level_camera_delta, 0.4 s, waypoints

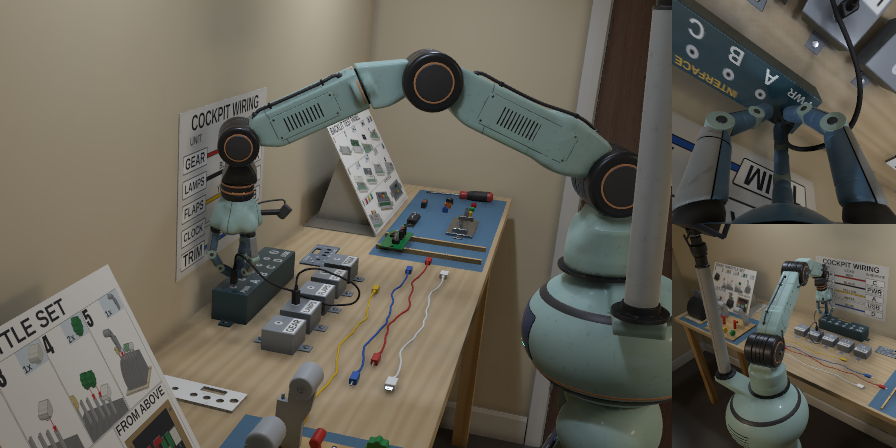R -148 545 1480, 0 99 11, -22 11 -97, 14, tips 0 -23 147, 11 1 144, -11 2 143. Base. Camera 636, 2 29 96, 100 -7 0

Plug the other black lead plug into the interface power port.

R498501501498500498486t500500500i485498492m515496491 B500500500
